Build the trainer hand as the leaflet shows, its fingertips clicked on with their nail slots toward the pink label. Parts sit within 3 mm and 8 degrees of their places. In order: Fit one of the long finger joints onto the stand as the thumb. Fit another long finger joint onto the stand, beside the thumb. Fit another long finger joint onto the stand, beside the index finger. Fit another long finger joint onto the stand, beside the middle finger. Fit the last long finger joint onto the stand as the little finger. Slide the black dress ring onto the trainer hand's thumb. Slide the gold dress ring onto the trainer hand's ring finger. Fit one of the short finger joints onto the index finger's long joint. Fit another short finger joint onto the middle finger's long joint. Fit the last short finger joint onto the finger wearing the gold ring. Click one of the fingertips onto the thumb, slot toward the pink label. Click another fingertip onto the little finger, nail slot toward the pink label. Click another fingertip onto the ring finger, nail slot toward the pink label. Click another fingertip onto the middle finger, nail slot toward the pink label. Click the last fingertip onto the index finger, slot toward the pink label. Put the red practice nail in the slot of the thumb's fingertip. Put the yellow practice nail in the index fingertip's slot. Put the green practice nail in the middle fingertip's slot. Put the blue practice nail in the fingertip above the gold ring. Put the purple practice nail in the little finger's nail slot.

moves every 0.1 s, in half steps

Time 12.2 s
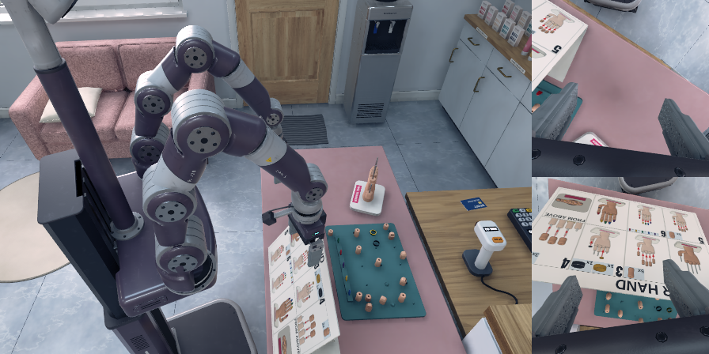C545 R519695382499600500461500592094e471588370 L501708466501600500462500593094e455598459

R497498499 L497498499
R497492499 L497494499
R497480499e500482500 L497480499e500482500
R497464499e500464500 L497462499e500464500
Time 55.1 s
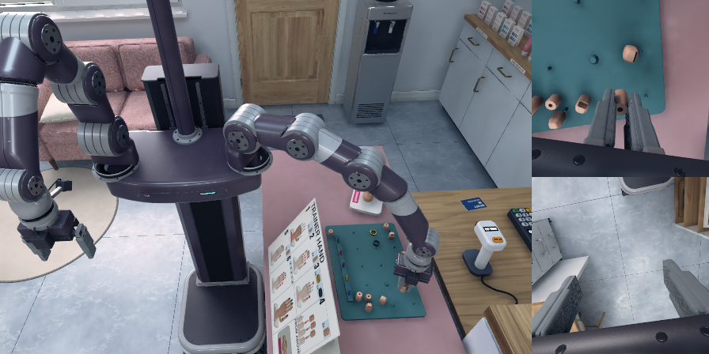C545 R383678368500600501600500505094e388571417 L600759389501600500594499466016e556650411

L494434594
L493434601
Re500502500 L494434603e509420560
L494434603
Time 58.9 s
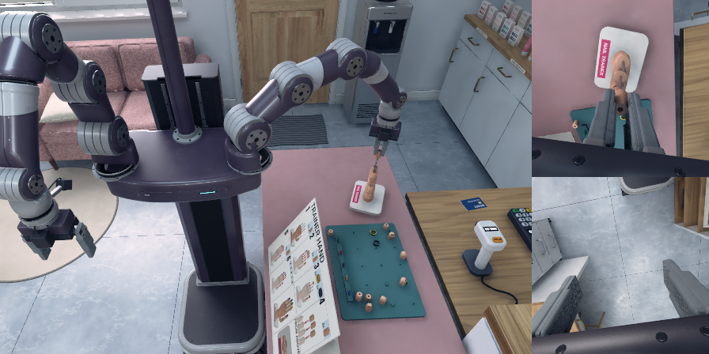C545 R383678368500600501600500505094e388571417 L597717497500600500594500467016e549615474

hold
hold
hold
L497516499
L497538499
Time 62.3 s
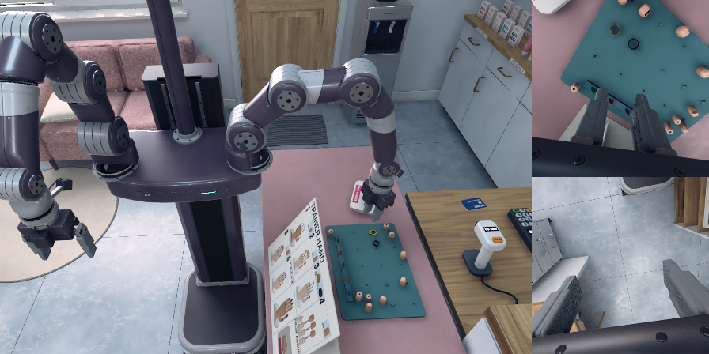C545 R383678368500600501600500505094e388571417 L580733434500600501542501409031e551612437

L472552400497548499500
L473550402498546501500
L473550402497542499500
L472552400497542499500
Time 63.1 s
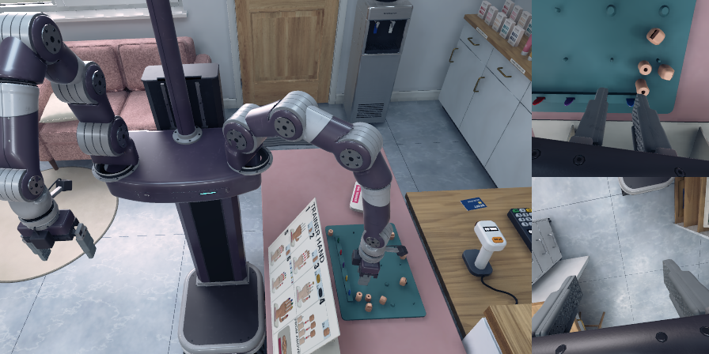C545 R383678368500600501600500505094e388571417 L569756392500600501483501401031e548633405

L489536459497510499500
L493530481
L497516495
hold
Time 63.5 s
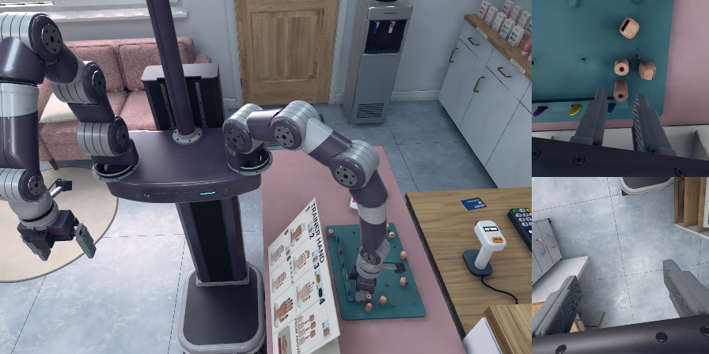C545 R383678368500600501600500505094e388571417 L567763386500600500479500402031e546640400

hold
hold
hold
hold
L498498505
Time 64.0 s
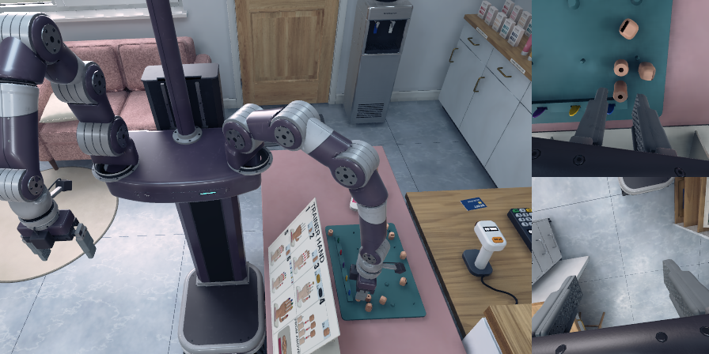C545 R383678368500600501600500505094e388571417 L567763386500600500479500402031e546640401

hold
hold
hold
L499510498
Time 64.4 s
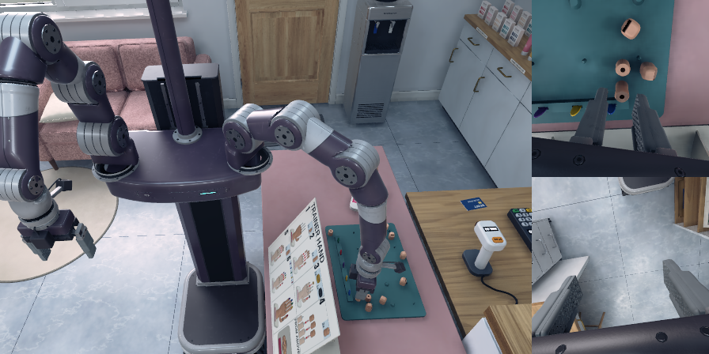C545 R383678368500600501600500505094e388571417 L567763387500600500479500402031e546640401

L501524497
L499526498
L498522501
L499512503
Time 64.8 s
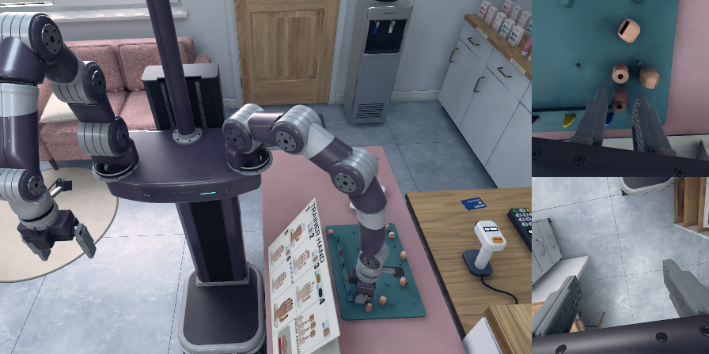C545 R383678368500600501600500505094e388571417 L567768386500600500479500402031e547646400

L497502504
L498498501
hold
hold
L498498501500500500470
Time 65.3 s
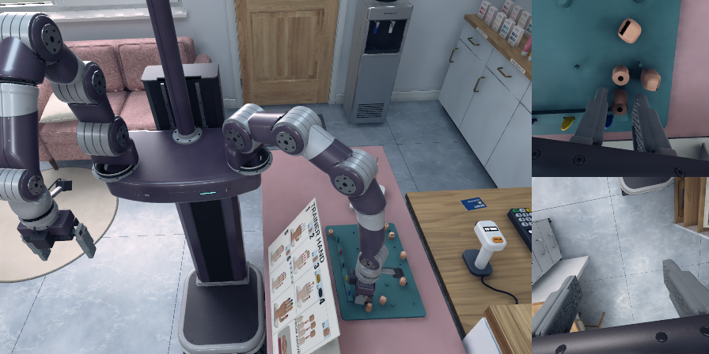C545 R383678368500600501600500505094e388571417 L567769386500600500479500402031e547646400

hold
hold
hold
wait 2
L499476503
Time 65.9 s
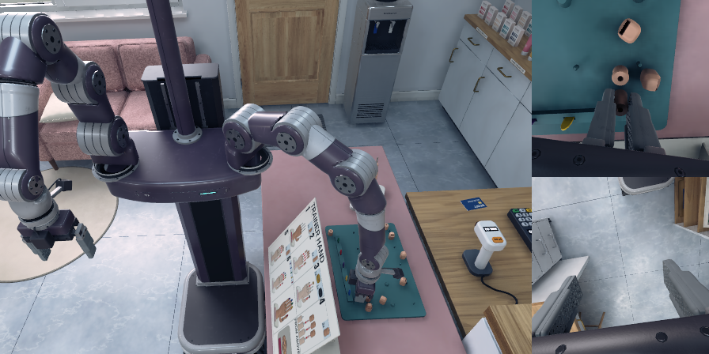C545 R383678368500600501600500505094e388571417 L567769386500600500479500402016e547647400

L499454507
L503446525500498500500
L509444547501494502500
L515444568501486502500
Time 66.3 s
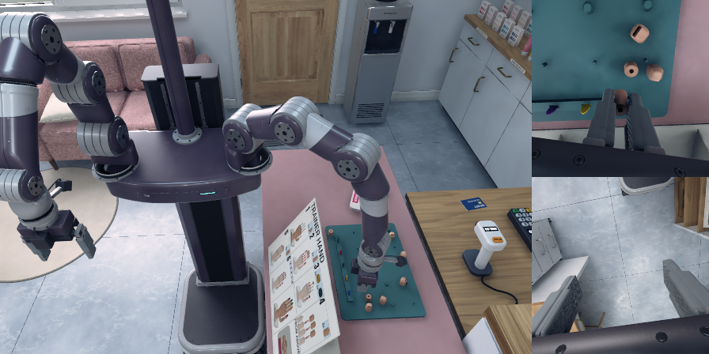C545 R383678368500600501600500505094e388571417 L569758391500600500481500402016e548636404

L522442587500478500500
L523442598501472502500
L521442599503466501500
L523442598503462501500
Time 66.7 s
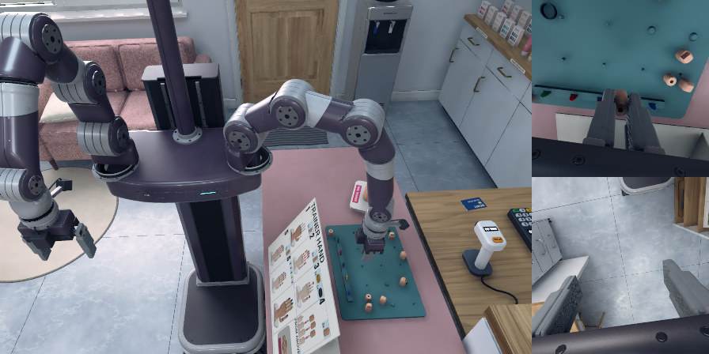C545 R383678368500600501600500505094e388571417 L574746411500600499502499400016e551623419

L523442598503460501500
L523442598503458501500
L526442599503456501500
L526442599500454500500
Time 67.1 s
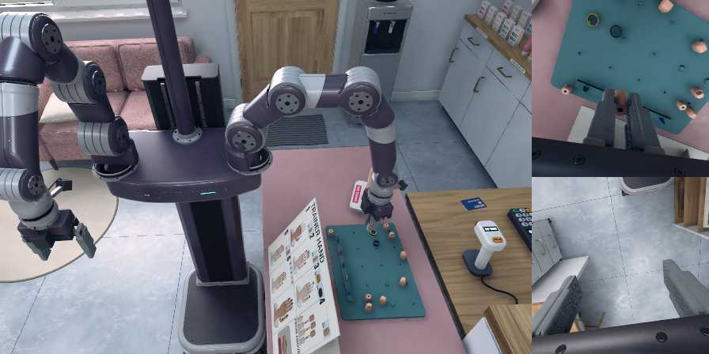C545 R383678368500600501600500505094e388571417 L579735429500600499529499404016e551613436

L523442598500454500500
L523444598503454501500
L524446600503454501500
L527450602503454501500
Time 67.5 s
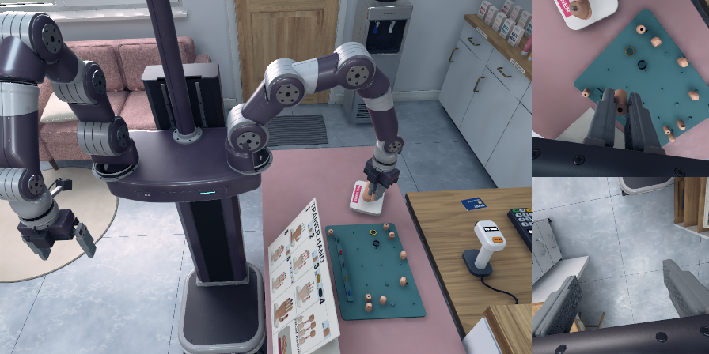C545 R383678368500600501600500505094e388571417 L586721454500600499563499423016e548605450

L526456605503456501500
L527464607503458501500
L528472609501462502500
L528484609500466500500
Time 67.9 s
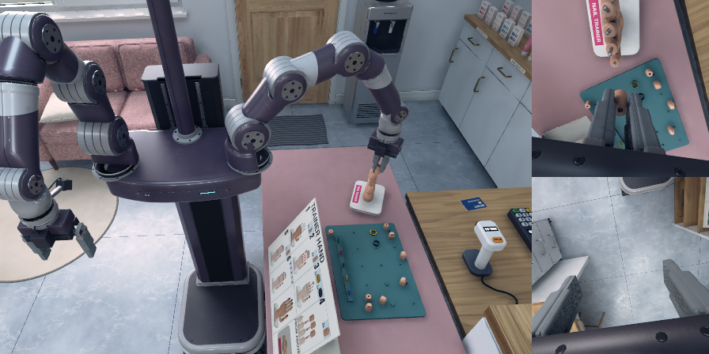C545 R383678368500600501600500505094e388571417 L592713477499600499584500446016e547605463

L528492609502468499500
L525496597502474499500
L520498582502480499500
L513500558504488498500
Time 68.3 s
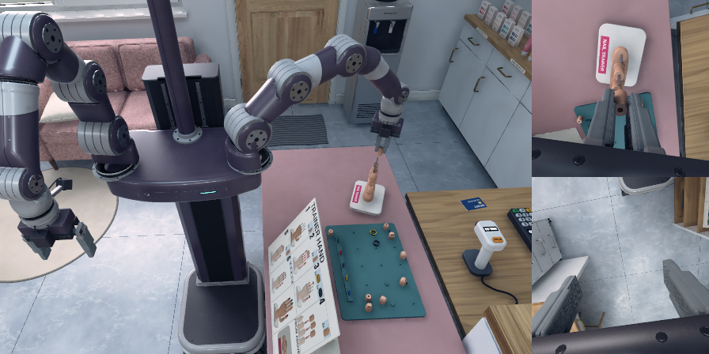C545 R383677368500600501600500505094e388571417 L597712496500600499593500462016e548613474

L508500539502494499500
L504498518
hold
L499498498502500499500
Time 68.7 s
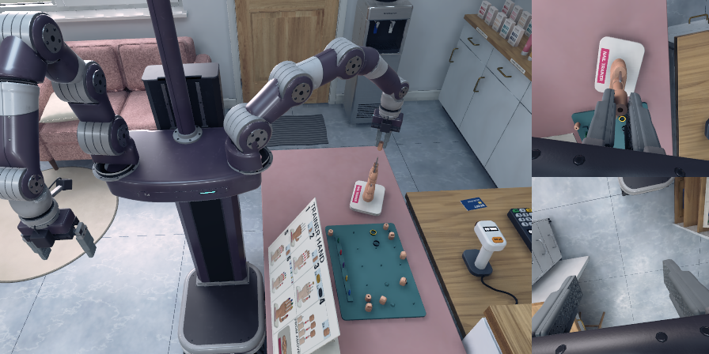C545 R383678368500600501600500505094e388571417 L599713503500600499594500466016e548616477

hold
L497500499
L498504501
L499510503
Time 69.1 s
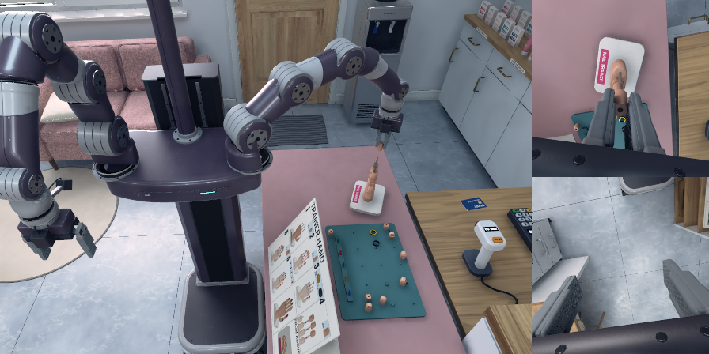C545 R383678368500600501600500505094e388571417 L599713503500600500594500466016e549616477

L498524501
L497536499
L499538498
L499534498
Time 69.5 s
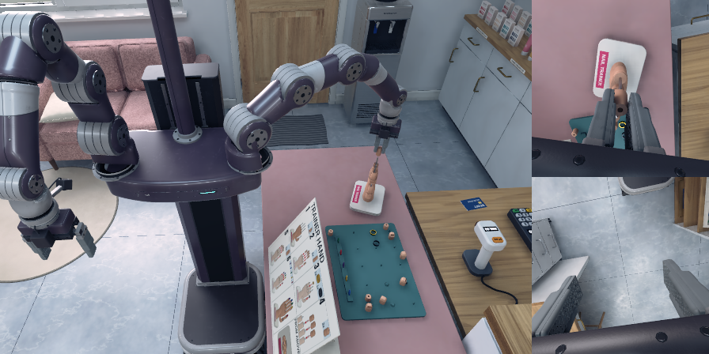C545 R383678368500600501600500505094e388571417 L599720503500600500594500466016e550621478

L496522497
L496510497
L498506496
L498508496
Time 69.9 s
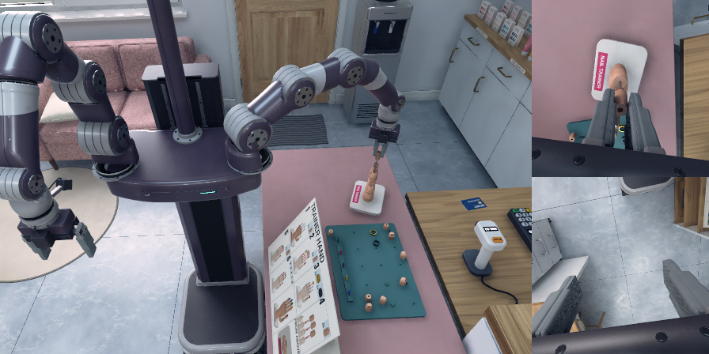C545 R383678368500600501600500505094e388571417 L599724503500600500594500466016e551624478

hold
hold
L498498501
hold
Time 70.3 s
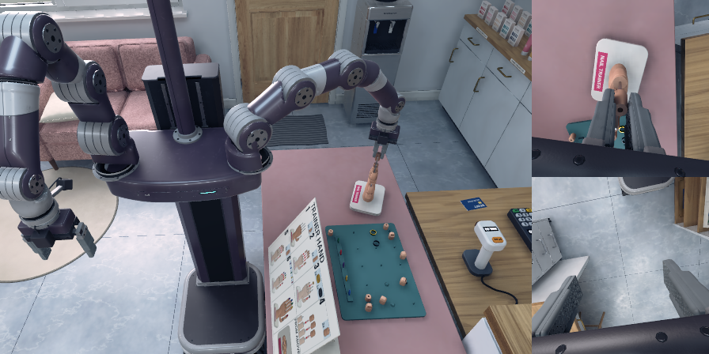C545 R383678368500600501600500505094e388571417 L599725503500600500594500466016e551624478

L498500501
L498518501
L498540501
L500544500
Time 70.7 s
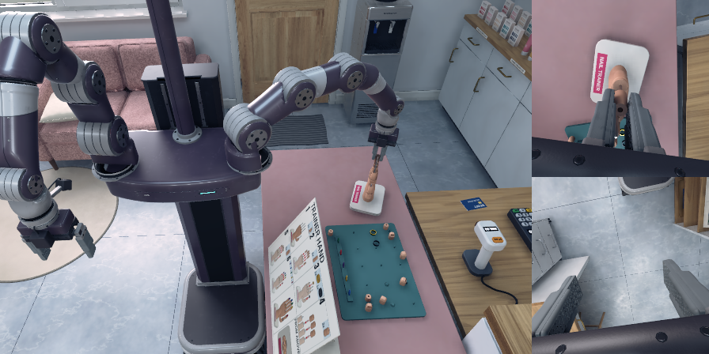C545 R383678368500600501600500505094e388571417 L599730503500600500594500466016e552628478

L500538500
L498522501
L497506499501500497514
L497498499502500499511
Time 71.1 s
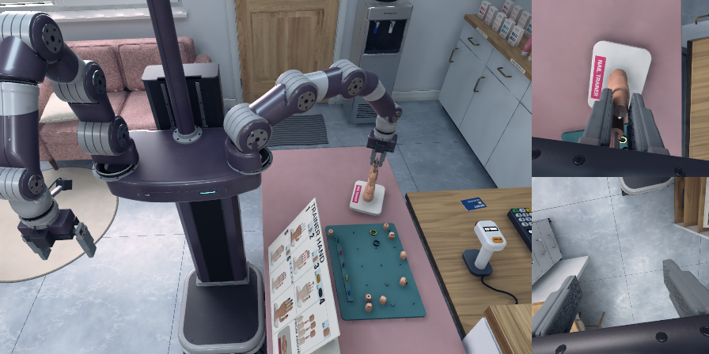C545 R383678368500600501600500505094e388571417 L599735503500600500594500466030e552632479

hold
L499498498500500500500
hold
hold
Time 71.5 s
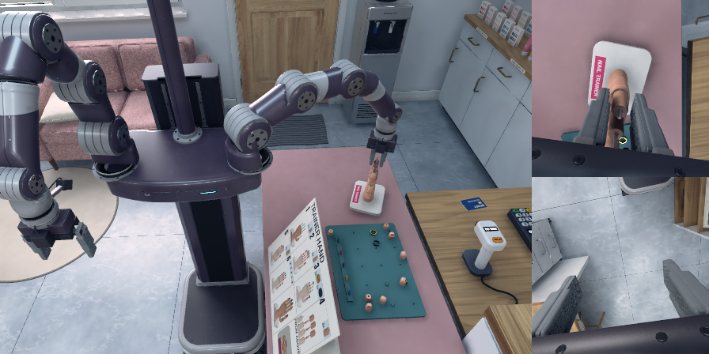C545 R383678368500600501600500505094e388571417 L599735503500600500594500466027e553632479

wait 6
L498496496
hold
hold
hold
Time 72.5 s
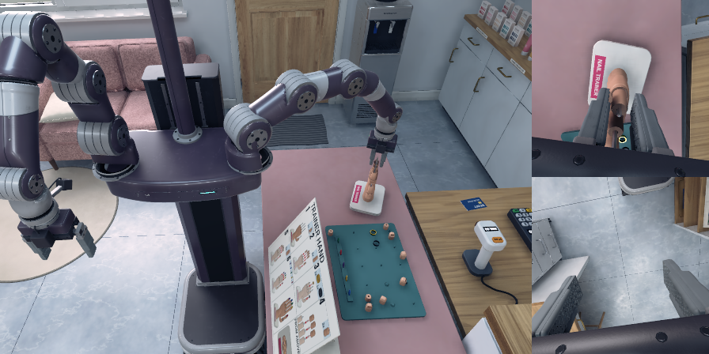C545 R383678368500600501600500505094e388571417 L599735503500600500594500466027e553632479

L497478499
L497454499
L497432499
L498420496
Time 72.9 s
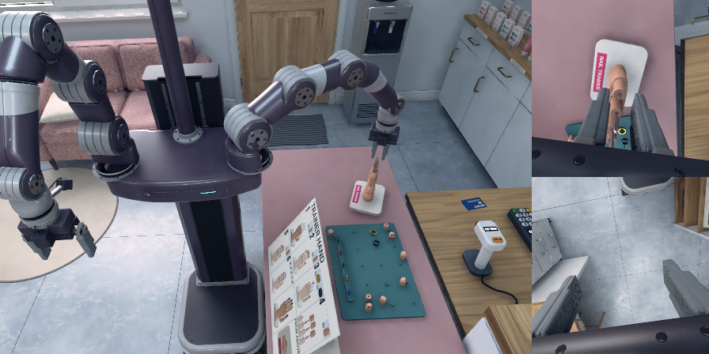C545 R383678368500600501600500505094e388571417 L599724503500600500594500466027e551625478

L496428487
L495448471
L494470445
L491488418498500501503
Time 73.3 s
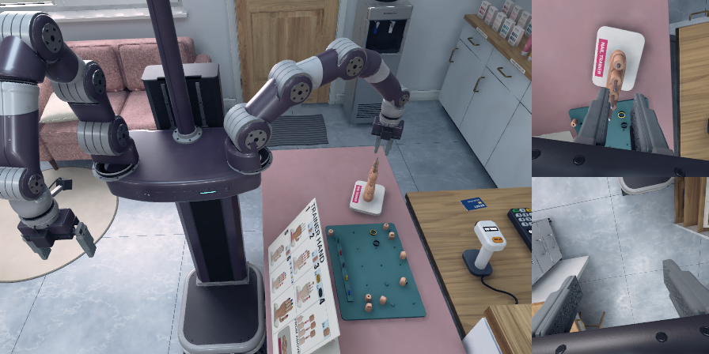C545 R383678369500600501600500505094e388571417 L598715496500600500594500466027e549614473

L489500399
L487512391
L487528391
L487544395500500500500
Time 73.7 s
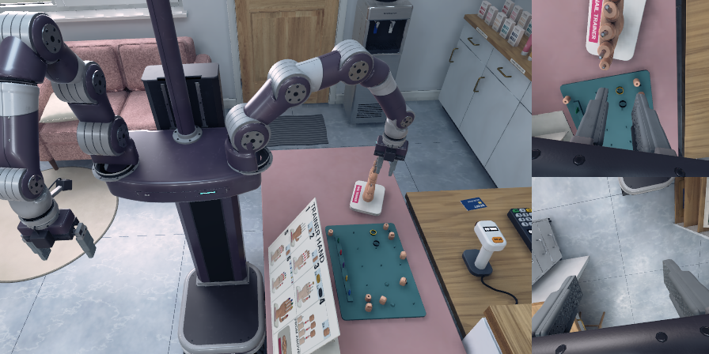C545 R383678368500600501600500505094e388571417 L596719471500600500594500466030e550610461

Re500502500 L488562406e529526450
L489578417498500501503
L491588427
L492594433
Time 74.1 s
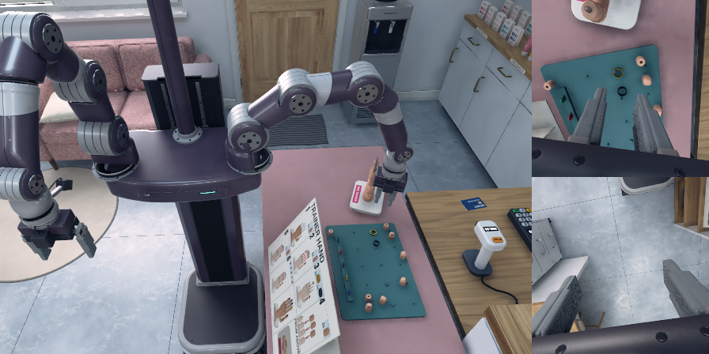C545 R383678368500600501600500505094e388571417 L595737453499600500594501466033e556619451

L491594435
L492592437
L493582448
L493572459
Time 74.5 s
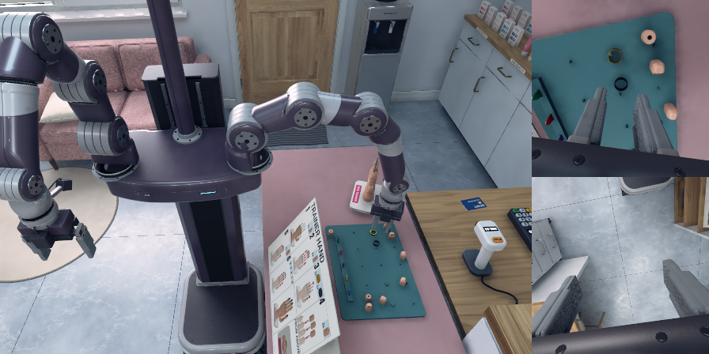C545 R383678368500600501600500505094e388571417 L593756440499600500594501466033e561636442

L495554476
L497536490
L498518496
hold
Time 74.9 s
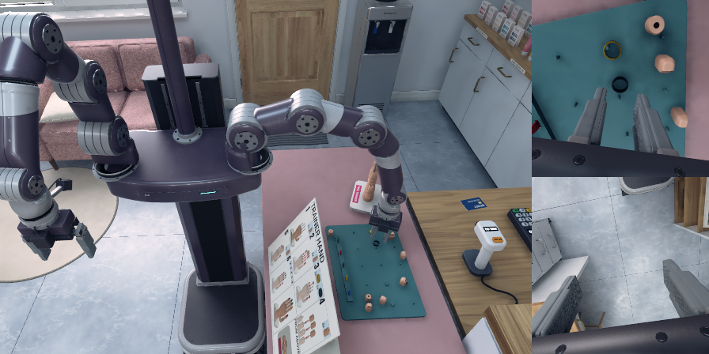C545 R383678368500600501600500505094e388571417 L593764438500600500594500466033e561644440

hold
L498498501502500499500
hold
hold
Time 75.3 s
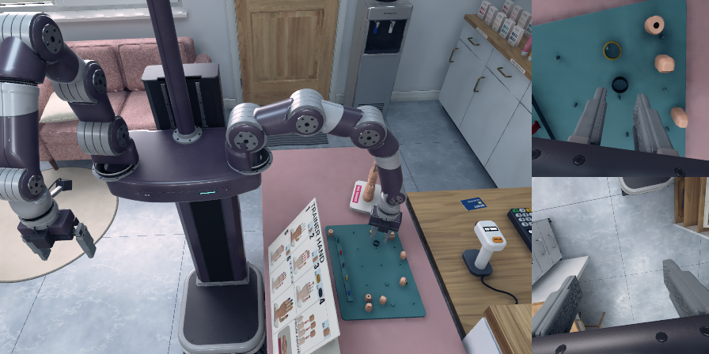C545 R383678368500600501600500505094e388571417 L593764438500600500594500466033e561644439

hold
hold
hold
L499498503
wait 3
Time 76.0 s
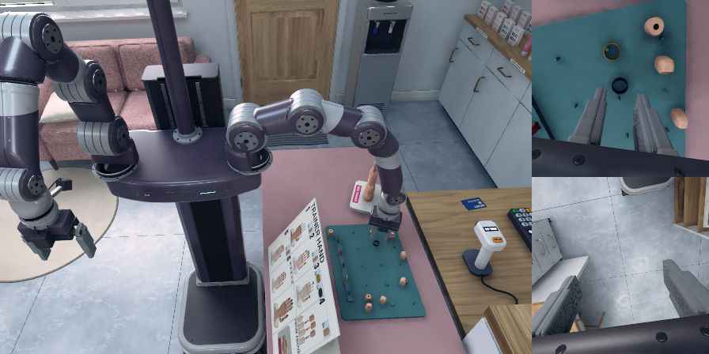C545 R383678368500600501600500505094e388571417 L593764438500600500594500466033e561644440

L496510502
L497522504
L500528504
L500530504
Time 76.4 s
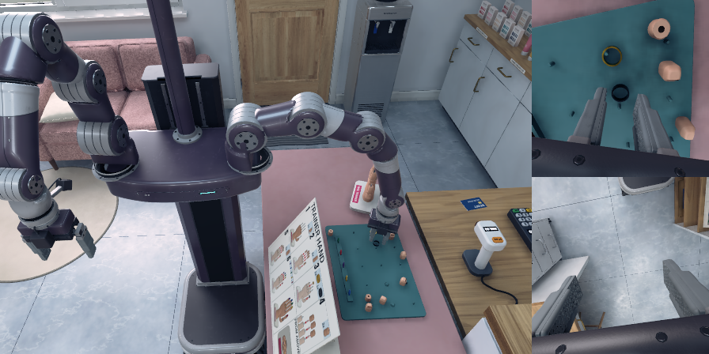C545 R383678368500600501600500505094e388571417 L593768439500600500594500466033e561648440

L499528503
L496524502
L498512501
L498502501
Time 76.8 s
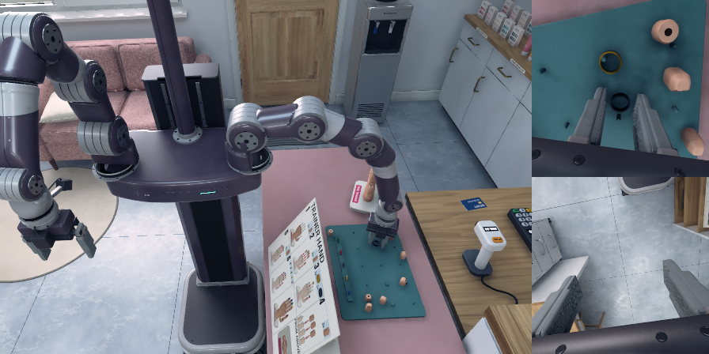C545 R383678368500600501600500505094e388571417 L593773439500600500594500466033e561654440

hold
hold
hold
L498498501500500500467
hold
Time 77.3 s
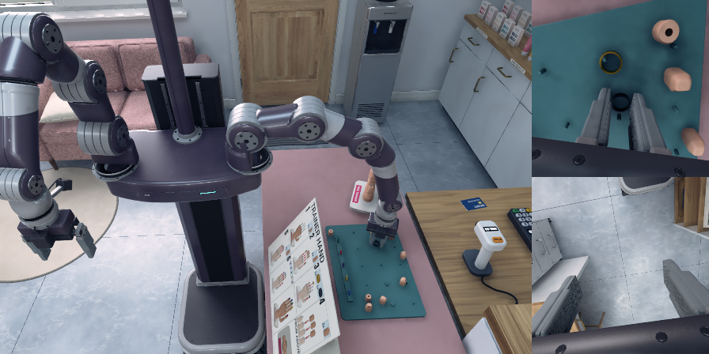C545 R383678368500600501600500505094e388571417 L593773439500600500594500466024e561654440

hold
hold
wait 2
L500474500
L498448501
